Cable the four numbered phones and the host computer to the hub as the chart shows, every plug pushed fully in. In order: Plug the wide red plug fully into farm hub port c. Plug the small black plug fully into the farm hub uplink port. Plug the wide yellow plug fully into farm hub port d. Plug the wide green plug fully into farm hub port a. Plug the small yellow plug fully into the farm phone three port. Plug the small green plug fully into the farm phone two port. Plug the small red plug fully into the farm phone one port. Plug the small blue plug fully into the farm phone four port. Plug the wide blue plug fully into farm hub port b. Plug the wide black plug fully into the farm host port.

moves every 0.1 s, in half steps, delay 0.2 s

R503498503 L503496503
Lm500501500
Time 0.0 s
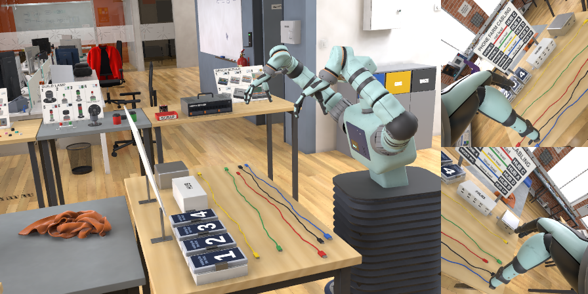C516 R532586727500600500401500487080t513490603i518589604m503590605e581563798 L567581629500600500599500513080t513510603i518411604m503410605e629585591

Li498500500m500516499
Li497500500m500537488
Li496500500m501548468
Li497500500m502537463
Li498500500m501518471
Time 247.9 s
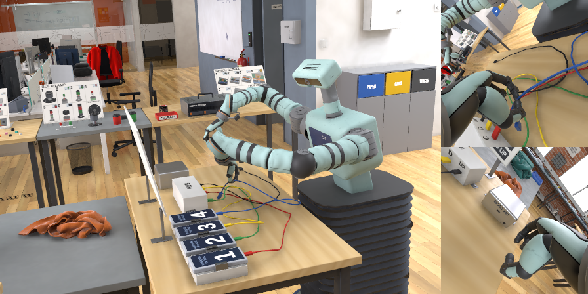C516 R482638754500600500404500473014t514521590i514558591m506536562e549594821 L499646653500600500474500403000t516468591i519457592m505462553e555614600

L541486468500482500500
L546494467500480500500
L546502467501480499500
L541508468501482499500
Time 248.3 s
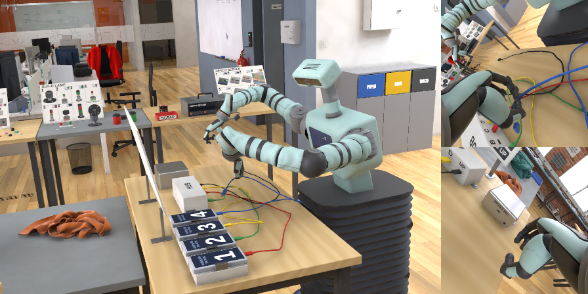C516 R482638754500600500404500473014t514521590i514558591m506536562e549594821 L506642647500600500486500401000t516468591i519457592m505462553e562612593

L532522476501488499500
L525536483500492500500
L519540488500494500500e522514486
L515538492
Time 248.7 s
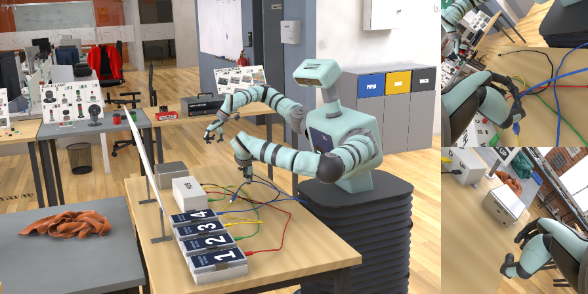C516 R482638754500600500404500473014t514521590i514558591m506536562e549594821 L514646641500600500498500400000t516468591i519457592m505462553e572613584

L517532495500498500500
L521528497
L521526500
L521526500
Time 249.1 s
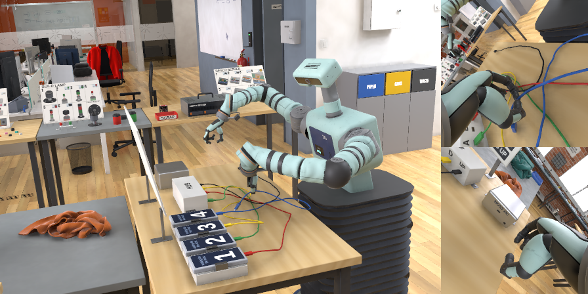C516 R482638754501600500404500473014t514521590i514558591m506536562e548594821 L517655640500600500501500400000t516468591i519457592m505462553e577616581

L521526500
L520528498
L518526500
L517522498
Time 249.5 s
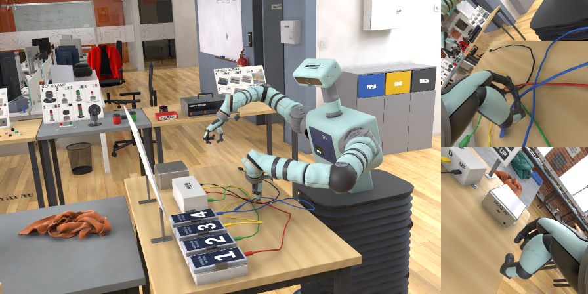C516 R482638754500600500404500473014t514521590i514558591m506536562e548594821 L521661640500600500501500400000t516468591i519457592m505462553e580619579

L513516499
L508510500
L506504500
hold
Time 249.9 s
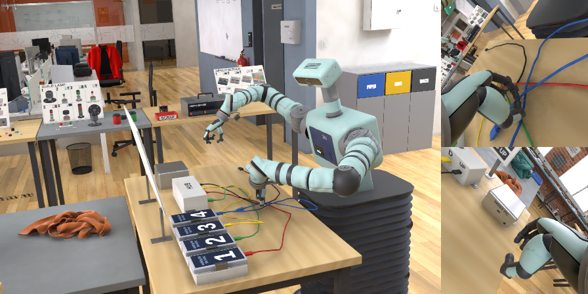C516 R482638754500600500404500473014t514521590i514558591m506536562e548594821 L524666640500600500501500400000t516468591i519457592m505462553e583622577

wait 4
L501498501
hold
hold
L503496500
hold
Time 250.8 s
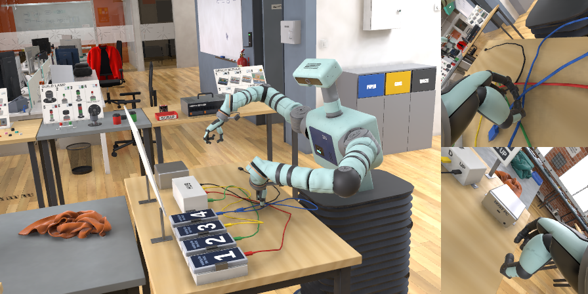C516 R482638754500600500404500473014t514521590i514558591m506536562e548594821 L524667640500600500501500400000t516468591i519457592m505462553e583622577

L503498500t499494497i498506496m500500501
L503500500t499501499i497499498m500501504
L503500500t498509500i495488500m500499506
Lt498512500i496485500m500501508
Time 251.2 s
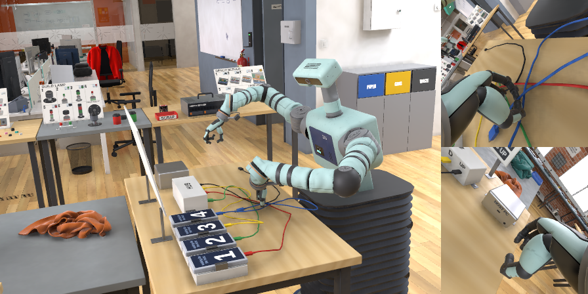C516 R482638754500600500404500473014t514521590i514558591m506536562e548594821 L524667640500600500501500400000t516468591i519457592m505462553e583622577

Lt499512501i497485500
Lt500506500i499492500
Lt500502500i500497500
Lm500500501
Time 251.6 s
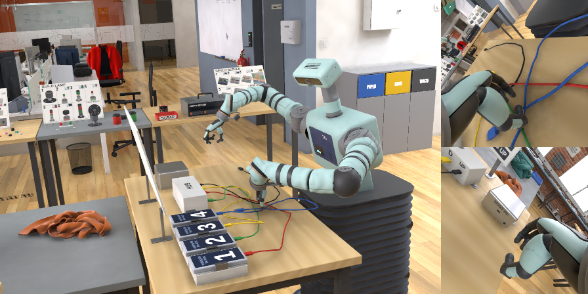C516 R482638754500600500404500473014t514521590i514558591m506536562e548594821 L524667640500600500501500400013t514479591i514443592m505463561e583623577

L500490500
L496476498i500501500
L483466499499498499500
L465466499497498500500
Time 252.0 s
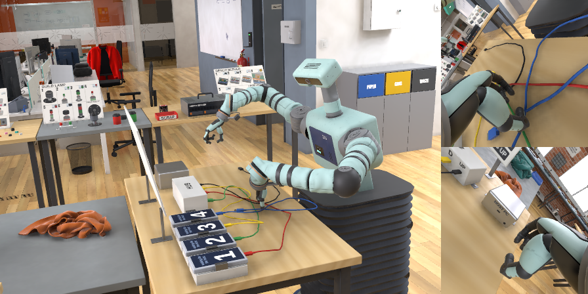C516 R482638754500600500404500473014t514521590i514558591m506536562e548594821 L524666640500600500501500400016t514480591i514440592m505464562e583622577

L448472501497496500500
L438484502494494500500
L438492502494494500500
L445494501496494501500
